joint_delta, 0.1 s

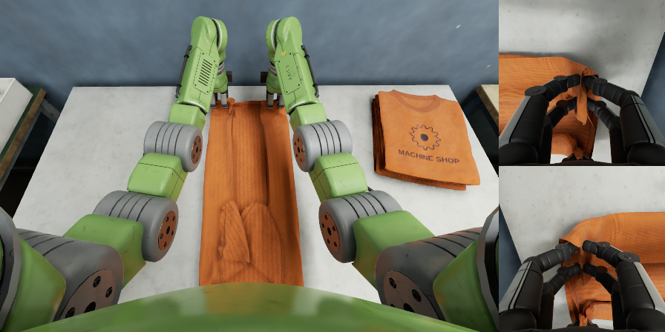R joints -11 36 33 34 136 125 -33, 659 -86 55, 5 0 -100, -100 -1 -5, 1, tips 19 -9 145, 18 7 144, -18 8 145, -18 -8 145. L joints -10 36 32 36 135 125 -34, 662 101 55, 5 0 -100, 100 1 5, 0, tips 18 8 145, 18 -8 145, -18 -8 145, -18 8 145. Torso joints 650. Base. Head 0 63. Camera 99 0 676, 45 0 -89, 0 -100 0

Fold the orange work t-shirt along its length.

R498453548526480528484499t500513494i500483492m500482491r500518491 L498454546527480529484499t500487494i500518490m500519491r500481491 B500500500
